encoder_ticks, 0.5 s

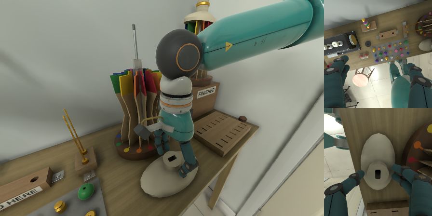R joints 80 51 -84 117 -106 76 -108, 363 -116 814, 0 0 -100, 97 24 0, 61, tips 0 -40 146, 12 39 146, -12 39 147. L joints 93 97 -54 121 -64 102 -39, 340 322 1127, 1 0 -100, 0 -100 0, 126, tips 0 75 145, 12 -74 147, -12 -74 147. Torso joints 473. Base. Head -19 27. Camera 194 -30 1054, 84 -29 -45, -32 -95 0
2957,2626,1090,3384,840,2913,815,61,0,-40,146,12,39,146,-12,39,147,3112,3155,1433,3424,1325,3209,1603,126,0,75,145,12,-74,147,-12,-74,147,473,0,0,2048,1833,2355

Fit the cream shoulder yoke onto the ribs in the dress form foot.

2957,2626,1091,3384,840,2913,815,44,0,-30,146,12,30,146,-12,30,147,3112,3155,1433,3424,1325,3209,1603,126,0,75,145,12,-74,147,-12,-74,147,473,0,0,2048,1834,2354
